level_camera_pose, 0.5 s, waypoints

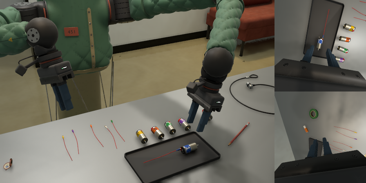R -197 490 783, 29 91 -29, -67 41 62, 18. L 189 591 843, -24 96 -12, -45 0 89, 42. Camera 700, 0 49 87, 100 -1 0
R451622446529591471433541562018 L547648461476596488455500589042

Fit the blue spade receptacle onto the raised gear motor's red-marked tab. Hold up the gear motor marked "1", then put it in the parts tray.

L547647461476596488455500589042
